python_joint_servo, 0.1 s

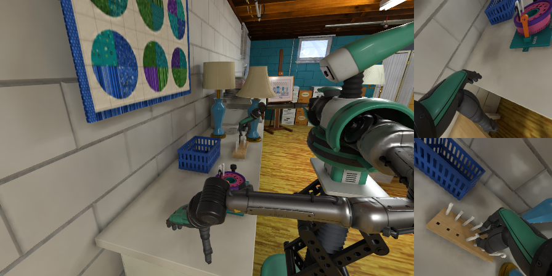R joints 120 104 -123 112 74 -51 13, 419 -467 129, 0 -1 -100, 100 1 0, 8, tips 15 30 125, 15 63 126, 7 43 74, -10 40 66, -22 39 59. L joints 30 90 -36 92 116 -54 -48, 445 455 136, 0 1 -100, -77 63 1, 96, tips 15 17 120, 21 -111 122, 4 -112 123, -12 -112 118, -28 -109 99. Torso joints 356. Base. Camera 303 800 548, 28 -90 -34, -96 -29 -1
right.servo_j([2.089, 1.807, -2.145, 1.950, 1.295, -0.887, 0.220])
right.gripper.move(0.008)
right.move_thumb(0.015, 0.030, 0.125)
right.move_index(0.015, 0.063, 0.126)
right.move_middle(0.007, 0.043, 0.074)
right.move_ring(-0.010, 0.040, 0.066)
right.move_little(-0.022, 0.039, 0.059)
left.servo_j([0.527, 1.575, -0.632, 1.609, 2.024, -0.947, -0.832])
left.gripper.move(0.096)
left.move_thumb(0.015, 0.017, 0.120)
left.move_index(0.021, -0.111, 0.122)
left.move_middle(0.004, -0.112, 0.123)
left.move_ring(-0.012, -0.112, 0.118)
left.move_little(-0.028, -0.109, 0.099)
torso.move(0.356)
base.move(0.000, 0.000, 0.000)

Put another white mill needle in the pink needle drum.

right.servo_j([2.063, 1.801, -2.170, 1.943, 1.277, -0.839, 0.231])
right.move_little(-0.022, 0.040, 0.059)
left.servo_j([0.527, 1.575, -0.632, 1.609, 2.023, -0.947, -0.831])
left.move_middle(0.004, -0.111, 0.123)
left.move_ring(-0.013, -0.112, 0.119)
